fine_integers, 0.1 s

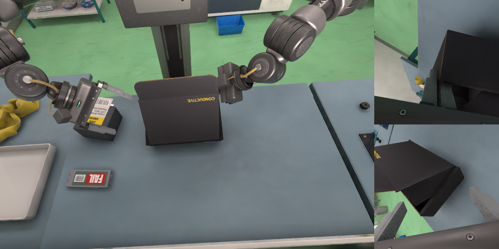R 589 -128 174, 0 71 -70, 63 -55 -55, 106. L 495 137 121, -24 -68 -69, 94 1 -33, 3. Base. Camera 879 79 614, -48 -2 -88, 5 100 -5
58926,-12757,17380,-22385,-7966,-3359,10630,49531,13663,12138,17339,20064,-10459,258,0,0,0

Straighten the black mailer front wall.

58928,-12720,17375,-22394,-7968,-3364,10630,47729,13896,9636,17600,18889,-9002,0,7,0,4
